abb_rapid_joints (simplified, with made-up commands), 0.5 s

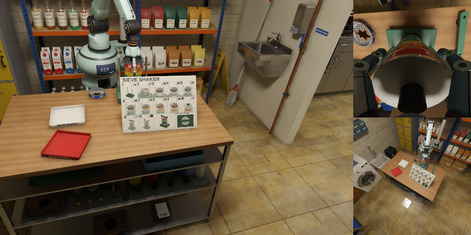R joints -5 21 109 -1 45 -35, 452 44 207, 0 0 -100, 75 66 0, 118, tips 0 -67 147, 58 33 147, -58 34 147. Torso joints 309. Base. Camera 1791 -581 879, -66 49 -57, 55 83 8
MoveAbsJ [-5.5,20.6,109.4,-0.5,44.9,-35.2], v10, fine, tool0;
g_MoveTo 118.3;
Set_thumb [0.0,-67.5,146.5];
Set_index [58.0,33.4,146.9];
Set_middle [-58.0,33.6,147.0];
Set_torso [308.6];
Set_base [0.0,0.0,0.0];

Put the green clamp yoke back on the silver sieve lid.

MoveAbsJ [-5.5,18.5,108.3,-0.5,48.2,-35.3], v20, fine, tool0;
g_MoveTo 118.8;
Set_thumb [0.0,-67.4,146.5];
Set_index [58.6,33.3,146.9];
Set_middle [-58.4,34.0,146.9];
Set_base [-0.1,0.0,0.0];
